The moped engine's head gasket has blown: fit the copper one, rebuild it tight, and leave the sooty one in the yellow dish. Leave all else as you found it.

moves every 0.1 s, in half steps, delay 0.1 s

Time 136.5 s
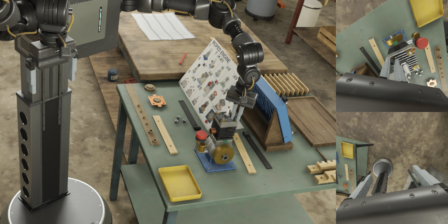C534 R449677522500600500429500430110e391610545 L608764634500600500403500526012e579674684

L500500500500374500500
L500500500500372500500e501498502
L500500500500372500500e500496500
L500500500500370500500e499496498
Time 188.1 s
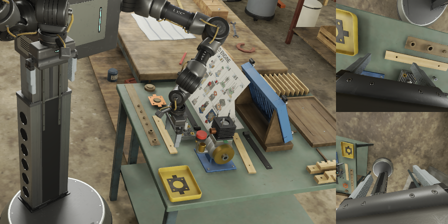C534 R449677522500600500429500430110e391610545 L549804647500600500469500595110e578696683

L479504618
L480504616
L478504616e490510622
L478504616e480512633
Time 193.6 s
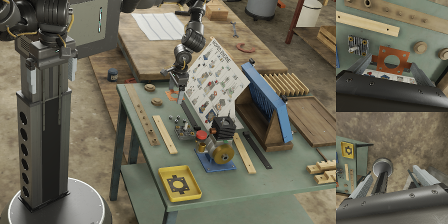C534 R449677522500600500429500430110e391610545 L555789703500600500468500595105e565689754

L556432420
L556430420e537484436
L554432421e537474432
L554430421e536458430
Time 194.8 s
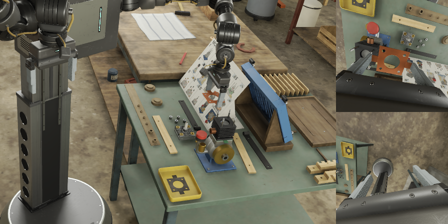C534 R449677522500600500429500430110e391610545 L588758655499600500469499595105e580667711

L552506422
L535508446
L519508472
L508504489
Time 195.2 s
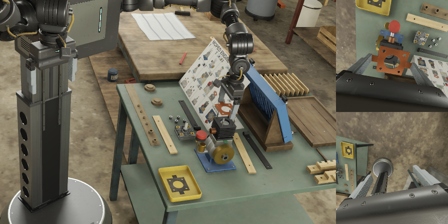C534 R449678521500600500429500430110e391610545 L599759639500600500469500595105e580668692

hold
hold
hold
hold
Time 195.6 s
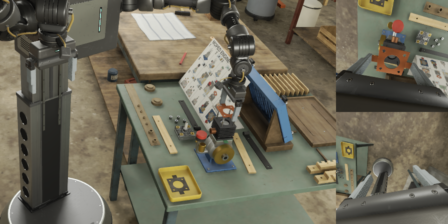C534 R449677522500600500429500430110e391610545 L600759638500600500469500595105e580668691

L500504500
L501510502
L499516503
L498518501
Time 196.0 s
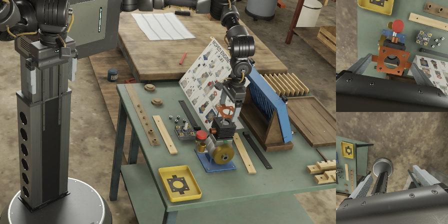C534 R449677522500600500429500430110e391610545 L600761638500600500469500595105e580670691

L500518500
L500518500
L500518500
L500516500
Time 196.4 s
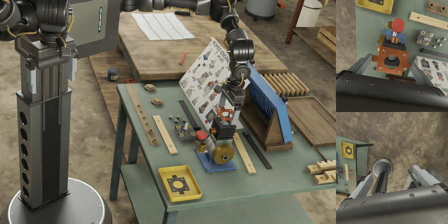C534 R449677522500600500429500430110e391610545 L600764638500600500469500595105e580671691

L500514500
L498510501
hold
L500500500
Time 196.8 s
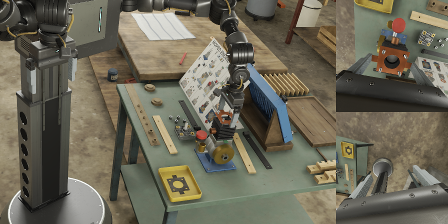C534 R449677522500600500429500430110e391610545 L600767638500600500469500595105e580673690

hold
hold
L498506501
L498514501
L500520500
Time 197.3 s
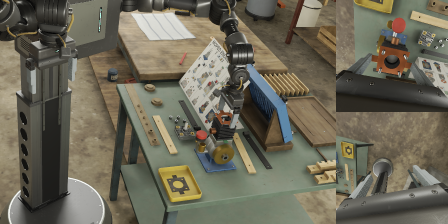C534 R449677522500600500429500430110e391610545 L600768638500600500469500595105e580674690

L502522499
L500518500
L498512501
hold
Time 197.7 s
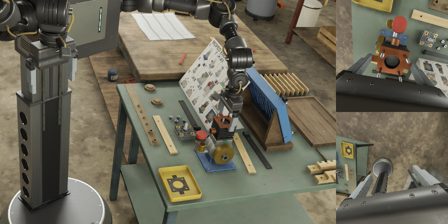C534 R449677522500600500429500430110e391610545 L600772638500600500469500595105e580676690

hold
L500500500500500500510
hold
hold
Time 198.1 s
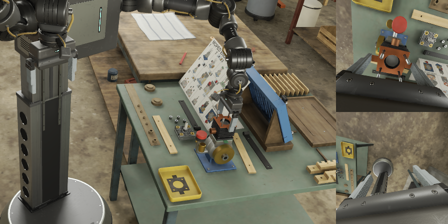C534 R449677522500600500429500430110e391610545 L600772638500600500469500595110e580676690

hold
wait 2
L501492502
L499480503
L497454504
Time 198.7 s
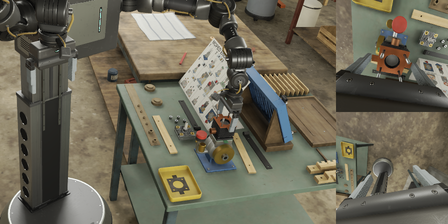C534 R449677522500600500429500430110e391610545 L600771638500600500469500595110e580676690

L492430506e499454521
L480414522e498444537
L465414538500500500482e497442555
L450438557e496456572
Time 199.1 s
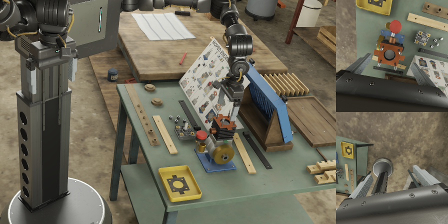C534 R449677521500600500429500430110e391610545 L596756642501600500469500595110e580666697

L442470567e495474579
L438514572501502502500e497502573
L441550568e499524564
L441576566e499536556
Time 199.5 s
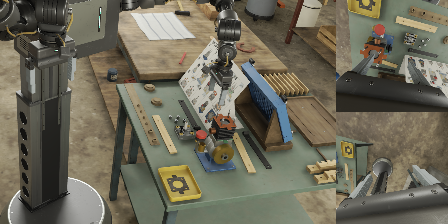C534 R448677522500600500429500430110e391610545 L586754654501600500469501595092e579663709

L443582565
L441586566
L442586563
L449590555
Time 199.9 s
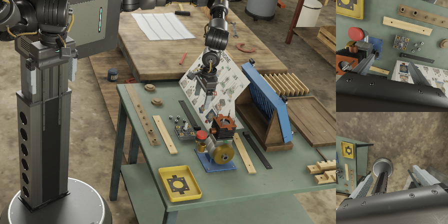C534 R449677522500600500429500430110e391610545 L573773668500600500469500595092e579674721

L460594545
L476600528500502500500
L488600513
L497582504
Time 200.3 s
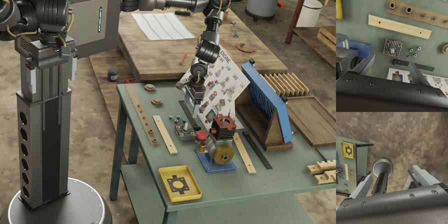C534 R449677522500600500429500430110e391610545 L568790675500600500470500595092e579683723

L500554500e496542497
L500524500e495530507
Le496514506
L498500501
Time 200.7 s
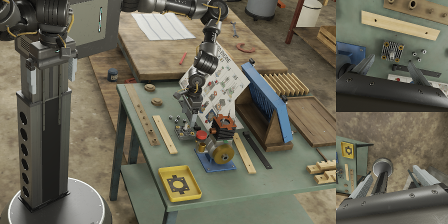C534 R449677522500600500429500430110e391610545 L567800675500600500470500595092e578691721

hold
hold
L501512497
L500526500
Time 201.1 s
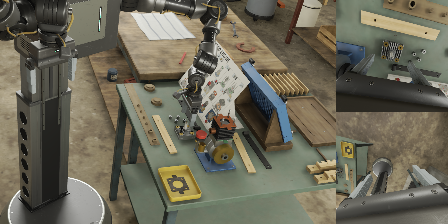C534 R449677522500600500429500430110e391610545 L567800675500600500470500595092e578692722

L500546500
L501558502
L500566500
L500564500
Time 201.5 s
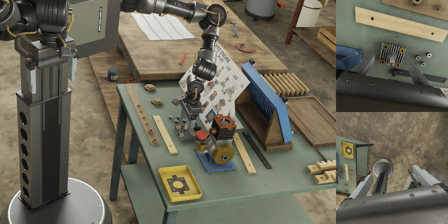C534 R449677522500600500429500430110e391610545 L567810675500600500470500595092e578697719

L500554500
L500540500
L500526500e499512489
L500516500e500506491
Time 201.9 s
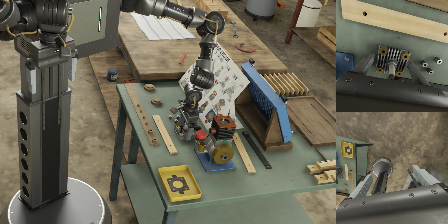C534 R449677522500600500429500430110e391610545 L567820675500600500470500595092e577704716

Le500502496
hold
L500500500
L500500500500500500460
L500500500500500500460
L500500500500500500460
